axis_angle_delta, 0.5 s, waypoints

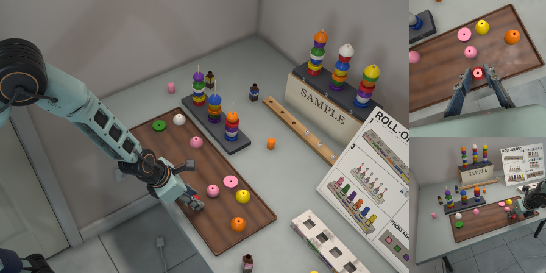R 591 -160 35, 49 -9 -87, -17 -98 0, 35. Camera 197 -749 1091, 39 53 -75, 80 -60 -1

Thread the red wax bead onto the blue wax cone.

position: 0.1 0.1 2.3; rotation: -0.14 0.04 0.99 0.1; gripper: 3.1
